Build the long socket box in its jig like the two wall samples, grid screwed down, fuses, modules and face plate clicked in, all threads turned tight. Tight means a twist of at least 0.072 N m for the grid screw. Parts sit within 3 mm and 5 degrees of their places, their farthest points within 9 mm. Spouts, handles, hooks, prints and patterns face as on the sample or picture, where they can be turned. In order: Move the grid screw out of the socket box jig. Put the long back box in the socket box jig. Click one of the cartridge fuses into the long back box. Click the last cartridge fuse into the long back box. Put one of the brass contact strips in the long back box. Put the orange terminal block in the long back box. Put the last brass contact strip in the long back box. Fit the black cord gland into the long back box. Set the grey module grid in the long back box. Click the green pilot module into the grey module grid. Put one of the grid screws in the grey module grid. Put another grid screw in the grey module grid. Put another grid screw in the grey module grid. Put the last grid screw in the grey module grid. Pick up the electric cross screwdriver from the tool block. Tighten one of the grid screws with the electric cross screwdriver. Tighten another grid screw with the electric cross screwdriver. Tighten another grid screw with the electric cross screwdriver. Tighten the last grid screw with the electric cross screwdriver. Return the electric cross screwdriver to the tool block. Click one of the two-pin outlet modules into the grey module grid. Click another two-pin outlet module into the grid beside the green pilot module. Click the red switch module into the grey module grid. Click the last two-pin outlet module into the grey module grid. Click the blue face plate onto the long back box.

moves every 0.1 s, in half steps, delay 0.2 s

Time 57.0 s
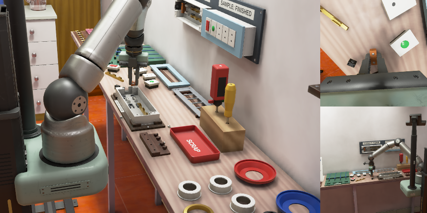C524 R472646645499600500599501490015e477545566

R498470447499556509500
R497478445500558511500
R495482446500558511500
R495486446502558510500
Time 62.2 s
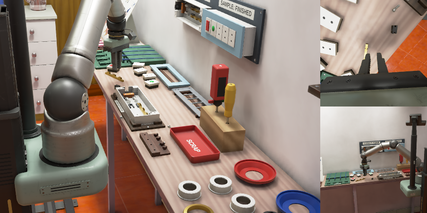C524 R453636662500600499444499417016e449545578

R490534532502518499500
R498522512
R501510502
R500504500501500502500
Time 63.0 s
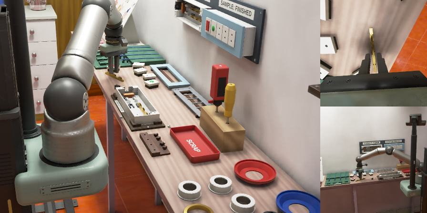C524 R449646676500600500425500434016e445561590

R500510500
R502522499
R502524499
R502518499
R500510500
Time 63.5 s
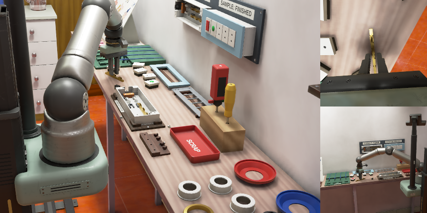C524 R449647676500600500425500434016e445562590

R500504500
hold
R500500500500500500484
hold
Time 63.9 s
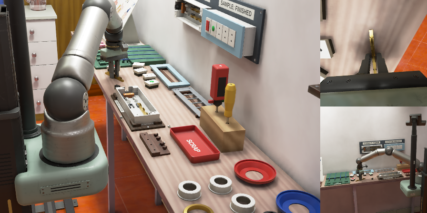C524 R449651676500600500425500434016e445563591

hold
hold
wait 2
R501486497
R504472488
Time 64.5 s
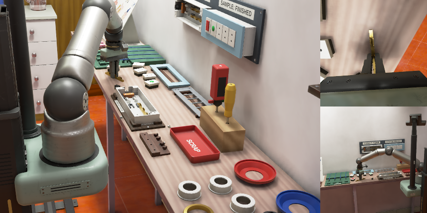C524 R449651676500600500425500434007e445563591

R511462463499504503500e518452471
R519460436496508506500
R529462412495510509500
R530468399493512509500
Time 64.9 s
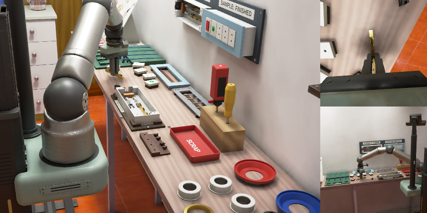C524 R450647674500600500424500434007e447557587

R531476392493512509500
R532482389493512509500
R533486391493512509500
R533490391494514511500
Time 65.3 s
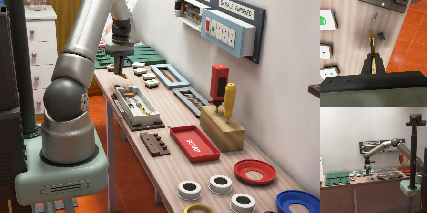C524 R456639651492600496419492442007e452539572

R533492391494514511500
R532494389494512511500
R531496392496512510500
R533498391496512510500
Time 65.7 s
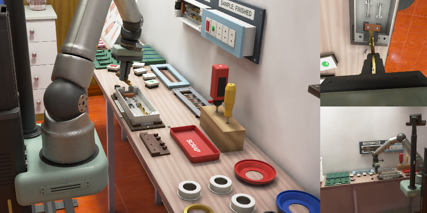C524 R464636626484599494414483451007e456528557

R533502391496512510500
R532506394496512510500
R531512396496512510500
R528518404496510510500
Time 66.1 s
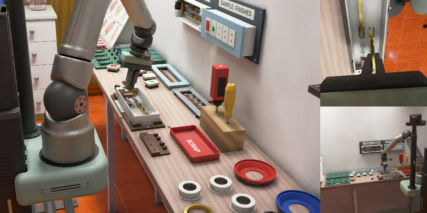C524 R470636605477597493412476459007e458521543

R521522431496508506500
R512524461497504503500
R506522482
R502518495
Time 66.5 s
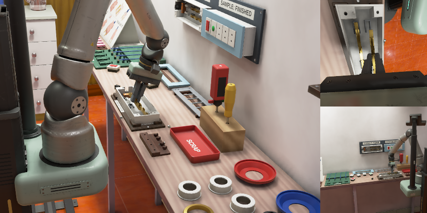C524 R477640582468595493411468468007e460518535

R500512500
hold
hold
hold
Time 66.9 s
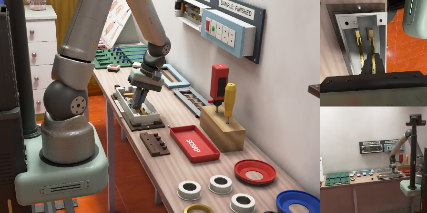C524 R477644579467594492411467468007e462519536

R500500500
R498504501499500503500
R498508501
R500510500
R499508498497500499500
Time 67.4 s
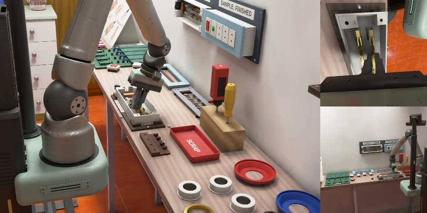C524 R477644579467594492411467468007e462520537

R501506497493500499500
R503504497495500493500
R504502500501500487500
R503500501507500480500
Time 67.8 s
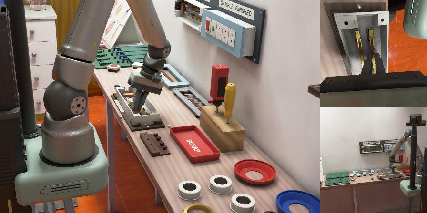C524 R477646579467594491411466469007e463521539

R501502502508500473500
R498502501510500468500
R498504501511500469500
R498506501510500477500
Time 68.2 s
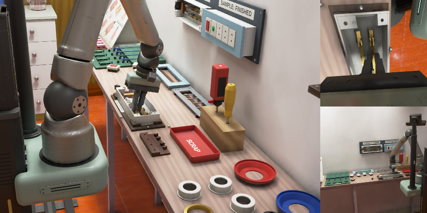C524 R478646579478597492408477469007e458518536

R498508501504500488500
R500510500
hold
R500502500
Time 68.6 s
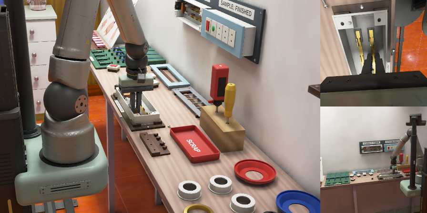C524 R477647579499600500405499468007e451516533

R500500500
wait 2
R500500500500500500510
R500500500500500500506
hold
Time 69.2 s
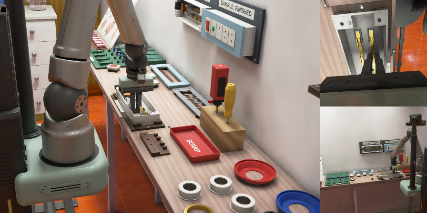C524 R477648579499600499405499468012e451516534

hold
R500494500
R500476500
R497460508500498500500
R488456529500492500500
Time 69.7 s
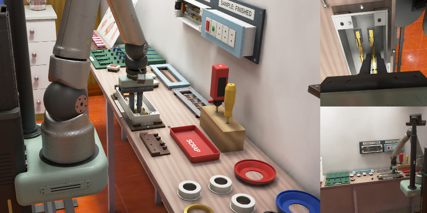C524 R477647579499600499405499468013e451516533

R480460556500484500500
R470470586500478500500
R463480606500472500500
R461490611500470500500
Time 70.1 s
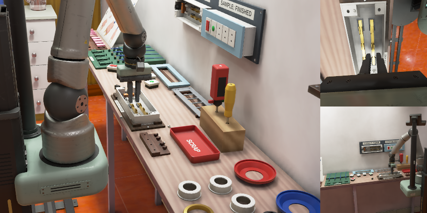C524 R475638586499600500407499462013e448514530

R459496612500470500507
R460502614502470499500
R461508611502470499500
R461514609502470499500e514546576
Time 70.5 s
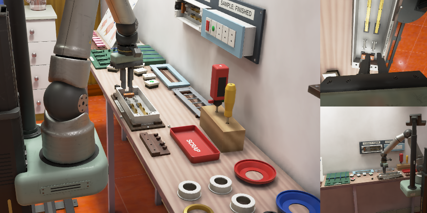C524 R467635610500600499418499442020e449519543

R465524603503472501500e513550575
R473534580501478502500
R481536553500486500500
R491530525502494499500
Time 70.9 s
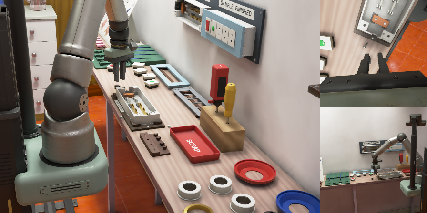C524 R459637632500600500432500427020e452529560

R499520507
hold
hold
hold
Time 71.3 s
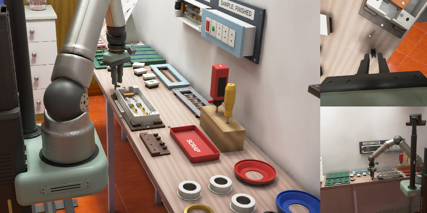C524 R456645642500600500438500421020e452535568

R502512499
R502524499
R502524499
R499516498
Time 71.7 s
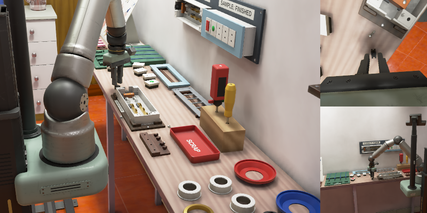C524 R456646642500600500438500421020e452535568

hold
R500502500
R502500499500500500480
hold
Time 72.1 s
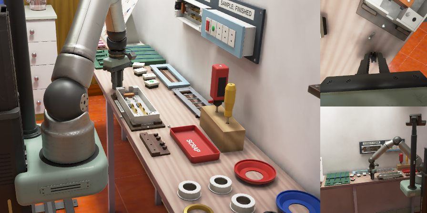C524 R456650642500600500438500421020e452537569

R500500500
hold
hold
hold
R501484497500498500500
